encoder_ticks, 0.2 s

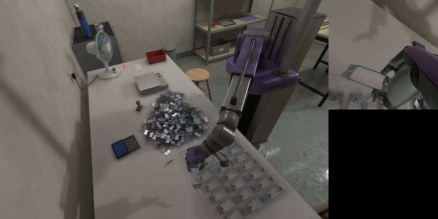R joints -48 82 183 -31 -67 69, 587 486 103, -7 2 -100, 98 -21 -7, 14, tips 15 25 122, 15 74 123, 6 33 78, -8 30 71, -17 31 63. Torso joints 658. Base. Camera 753 825 819, -12 -73 -68, -97 24 -9
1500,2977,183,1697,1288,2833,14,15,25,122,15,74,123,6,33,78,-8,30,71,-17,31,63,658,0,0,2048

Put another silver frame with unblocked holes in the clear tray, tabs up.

1460,2971,152,1695,1174,3107,0,16,31,121,15,68,122,6,33,78,-8,30,70,-17,32,64,658,0,0,2048
